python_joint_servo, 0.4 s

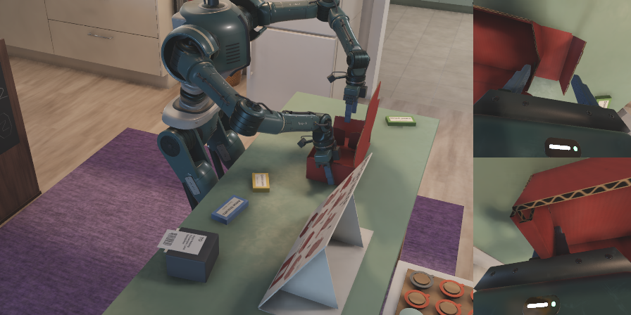R joints 72 29 -99 88 57 -65 67, 520 -123 799, 29 -1 -96, -3 100 -2, 14. L joints 96 34 -113 90 97 -68 54, 499 161 903, 1 -5 -100, -1 100 -5, 81. Torso joints 412. Base. Camera 842 -1604 1812, -35 77 -53, 91 42 0
right.servo_j([1.251, 0.514, -1.734, 1.538, 1.001, -1.136, 1.165])
right.gripper.move(0.014)
left.servo_j([1.679, 0.597, -1.975, 1.574, 1.690, -1.182, 0.942])
left.gripper.move(0.081)
torso.move(0.412)
base.move(0.000, 0.000, 0.000)

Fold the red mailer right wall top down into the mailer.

right.servo_j([1.222, 0.504, -1.732, 1.484, 1.028, -1.099, 1.133])
left.servo_j([1.675, 0.588, -1.974, 1.558, 1.694, -1.190, 0.926])
left.gripper.move(0.110)
torso.move(0.411)
base.move(0.000, 0.000, -0.001)
